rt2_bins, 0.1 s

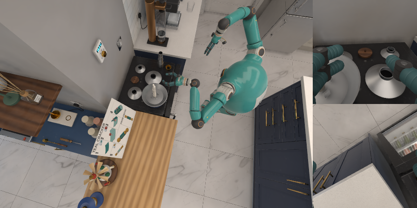R 372 5 1153, 0 0 -100, 0 100 0, 126, tips 0 -75 146, 12 74 147, -12 74 147. L 469 473 1133, 90 37 -25, 38 -93 -2, 56, tips 0 37 146, 12 -36 146, -12 -36 147. Base. Camera 114 916 2135, 24 -22 -95, -72 -69 -3

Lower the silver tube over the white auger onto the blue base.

0 128 128 128 128 128 128 0 128 128 128 128 128 128 128 128 128 137 112 124 128 129 120 142 128 128 128 128 128 128 128 128 128 128 128 128
